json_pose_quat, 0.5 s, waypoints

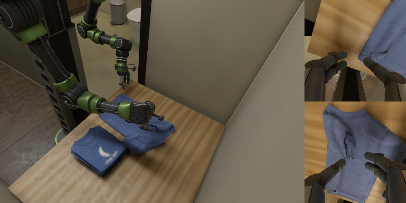R 560 -60 111, -2 21 -98, 17 -96 -21, 38, tips 0 -28 146, 12 27 147, -12 27 147. L 277 129 83, 15 0 -99, 31 -95 5, 32, tips 0 25 145, 12 -24 147, -12 -24 146. Base. Camera 823 -590 903, -29 62 -73, 85 51 9
{"right": {"position": [0.560, -0.060, 0.111], "rotation": [0.107, -0.991, -0.085, 0.003], "gripper": 0.038, "thumb": [0.000, -0.028, 0.146], "index": [0.012, 0.027, 0.147], "middle": [-0.012, 0.027, 0.147]}, "left": {"position": [0.277, 0.129, 0.083], "rotation": [0.011, 0.985, 0.156, 0.077], "gripper": 0.032, "thumb": [0.000, 0.025, 0.145], "index": [0.012, -0.024, 0.147], "middle": [-0.012, -0.024, 0.146]}, "base": [0.000, 0.000, 0.000]}

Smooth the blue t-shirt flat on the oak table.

{"right": {"position": [0.581, -0.025, 0.060], "rotation": [0.000, -0.936, -0.351, 0.000], "middle": [-0.012, 0.026, 0.147]}, "left": {"rotation": [0.012, 0.985, 0.156, 0.077], "index": [0.012, -0.024, 0.146]}}
